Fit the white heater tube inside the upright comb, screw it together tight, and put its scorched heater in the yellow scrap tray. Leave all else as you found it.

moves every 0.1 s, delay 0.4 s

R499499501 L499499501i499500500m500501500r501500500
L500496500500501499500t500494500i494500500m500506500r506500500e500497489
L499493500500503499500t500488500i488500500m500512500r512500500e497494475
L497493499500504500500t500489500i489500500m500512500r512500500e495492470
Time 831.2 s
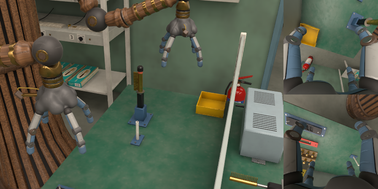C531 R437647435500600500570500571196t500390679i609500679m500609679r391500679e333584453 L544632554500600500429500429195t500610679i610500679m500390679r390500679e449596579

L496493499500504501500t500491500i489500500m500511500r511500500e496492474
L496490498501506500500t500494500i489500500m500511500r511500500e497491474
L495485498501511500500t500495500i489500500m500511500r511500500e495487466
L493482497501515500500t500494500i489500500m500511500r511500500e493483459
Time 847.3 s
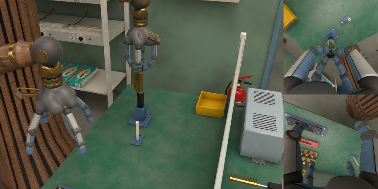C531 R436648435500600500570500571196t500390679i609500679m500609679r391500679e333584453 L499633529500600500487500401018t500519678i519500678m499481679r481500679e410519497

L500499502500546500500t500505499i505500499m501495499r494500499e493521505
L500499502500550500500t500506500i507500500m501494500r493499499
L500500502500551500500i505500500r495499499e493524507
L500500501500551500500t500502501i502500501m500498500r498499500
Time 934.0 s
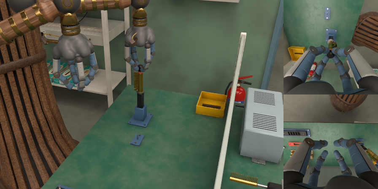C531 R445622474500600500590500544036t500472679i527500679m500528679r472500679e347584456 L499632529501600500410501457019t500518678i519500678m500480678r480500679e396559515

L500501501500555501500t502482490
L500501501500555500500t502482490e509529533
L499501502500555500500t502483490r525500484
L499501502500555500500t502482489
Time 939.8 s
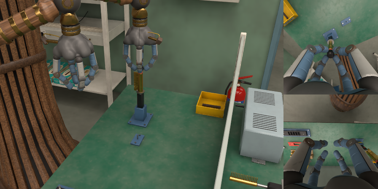C531 R445622474500600500590500544036t500472679i527500679m500528679r472500679e347583457 L499633528500600500494500400025t500522679i523500679m500477679r478500679e403533501

L499500501499545500500t500485491i481500488m500522486r521499487e496524510
L500500502499550501500t500480488i473500482m501529481r528499481
L500499502500552500500t500481489i475501484m501528482
L500499501500553500500r527499483e495529515
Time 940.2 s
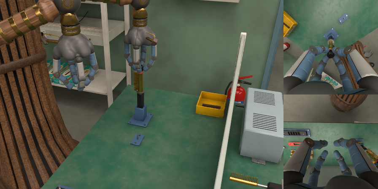C531 R445622474500600500590500544036t500472679i527500679m500528679r472500679e347583457 L499632529500600500475500403021t500520680i521500679m500479680r480500680e401537503

L499499501500553500500
L500499501499553500500
L500499502499553500500e500530520
L500499502500554500500
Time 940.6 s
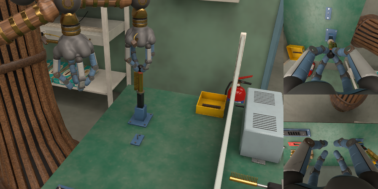C531 R445622474500600500590500544036t500472679i527500679m500528679r472500679e347584456 L499633529500600500412500453018t500518678i519500678m500481679r482501678e398549508

L500499501500555500500
L500499501500555501500e504531526
L500499502500555501500
L499499502499556500500e507530531
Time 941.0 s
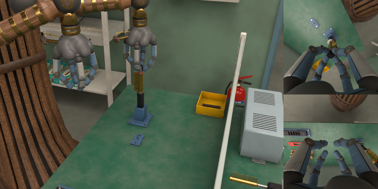C531 R445622474500600500590500544036t500472679i527500679m500528679r472500679e347584456 L499633529500600500402500521018t500518678i519500678m500481679r482501678e395562516

L499500502499557500500
L499499501499558500500e512529534
L500499501500558500500i475502484r526498483
L500499501500558500500e516524534
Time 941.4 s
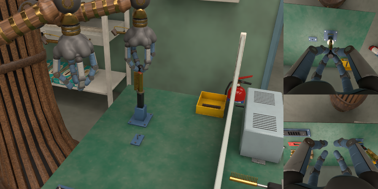C531 R445622474500600500590500544036t500472679i527500679m500528679r472500679e347584456 L499633529500600501460499592017t500518678i519500678m500481679r482501678e396576529

L500500502499556501500
L500499502499551501500e516515528
L499499502499540500500
L499499501499521500500
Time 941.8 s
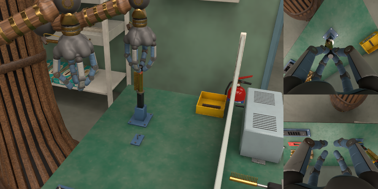C531 R445622474500600500590500544036t500472679i527500679m500528679r472500679e347584456 L499633528501600501535499594017t500518678i519500678m500481679r482501678e399590545

hold
L499499501500501500500t500482490i476502485m501526484r525498484
Lt500487493i483502490m502520489r518498490
hold
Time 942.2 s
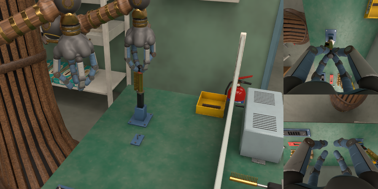C531 R445622474500600500590500544036t500472679i527500679m500528679r472500679e347583456 L499633529500600500591500542017t500518678i519500678m500481679r482500678e405597558

L500499501
Lt500488494i484501491m501518490r517499491
L499499501500499500500t500495497i492500496m500508496r508499496
L499499501500498500500t500501500i500499500m499500500r500501500
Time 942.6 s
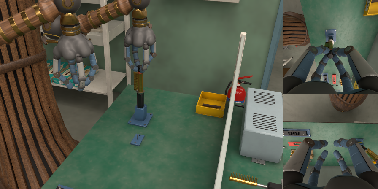C531 R445622474500600500590500544036t500472679i527500679m500528679r472500679e347583456 L499633529500600500592500539018t500518678i519500678m500481679r482500678e406598559

L499499501500495500500i501500500m500499500r499500500
L499499501500490500500t500501500i501500500m500499500r498500500
L499499501500479499500t500502499i502500499m500498499r498500499e494492484
L500499500500466499500t500504499i503500499m500497499r497500499
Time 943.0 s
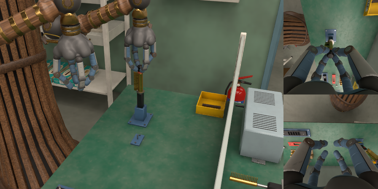C531 R445622474500600500590500544036t500472679i527500679m500528679r472500679e347583456 L499633529500600500592500540019t500519679i520501678m501480679r481500679e406598559

L499498500500454500500t500507500i507500500m499493500r494501500e489482468
L499498501500447500500m499494500r494501500
L499499500500443500500t500503501i503499501m499497500r496500501e488473460
L499499501500442500500
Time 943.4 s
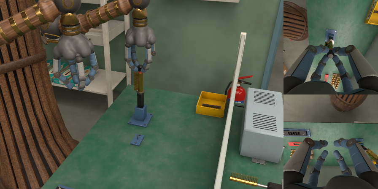C531 R445622474500600500590500544036t500472679i527500679m500528679r472500679e347583456 L499633529500600500579500561024t500522678i522501678m501478679r478500679e404596556

L499499500501442500500e492468461
L499499501501443500500
L499499501500444500500e497465465
L500499501500444500500
